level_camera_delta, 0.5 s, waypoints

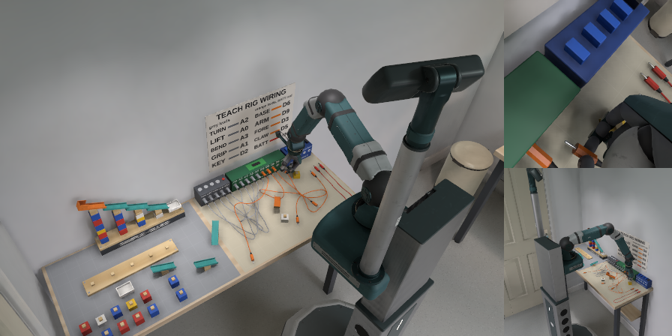R 161 1410 1348, -52 80 -30, 67 60 43, 0, tips 18 37 105, 19 57 107, 7 45 63. Base. Camera 1449, 1 71 70, 100 -1 0

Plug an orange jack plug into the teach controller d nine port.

R498503503501500500500t502513493i502487492m500500501 B500500500
